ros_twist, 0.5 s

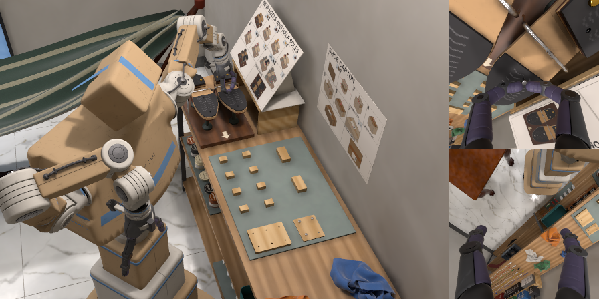R 279 -239 500, 0 0 -100, 0 100 0, 126, tips 0 -74 146, 0 74 147. L -41 756 159, 31 3 -95, -7 100 0, 4, tips 0 11 130, 0 -9 131. Base. Camera 818 -795 1619, -35 61 -72, 86 51 1

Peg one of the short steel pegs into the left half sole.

right_twist: {linear: {x: 0.000, y: 0.000, z: 0.000}, angular: {x: 0.00, y: 0.00, z: 0.00}}
right_gripper: {position: 0.126}
right_thumb: {thumb_x: 0.000, thumb_y: 0.000, thumb_z: 0.000}
right_index: {index_x: 0.000, index_y: 0.000, index_z: 0.000}
left_twist: {linear: {x: 0.000, y: 0.000, z: -0.003}, angular: {x: 0.00, y: 0.00, z: 0.00}}
left_gripper: {position: 0.000}
left_thumb: {thumb_x: 0.000, thumb_y: -0.005, thumb_z: -0.004}
left_index: {index_x: 0.000, index_y: 0.008, index_z: -0.006}
cmd_vel: {linear: {x: 0.000, y: 0.000}, angular: {z: 0.000}}
